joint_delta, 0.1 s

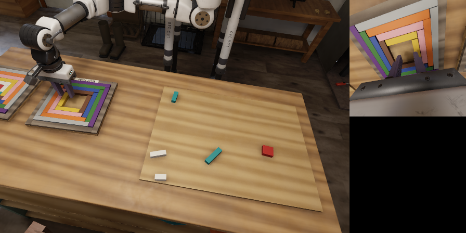R joints 84 97 -89 75 -83 93 -10, 662 -440 68, 0 1 -100, 2 -100 -1, 31. Torso joints 578. Base. Camera 1125 13 641, -61 -6 -79, -17 98 6

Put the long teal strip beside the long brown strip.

R498508518578509510617500 T499
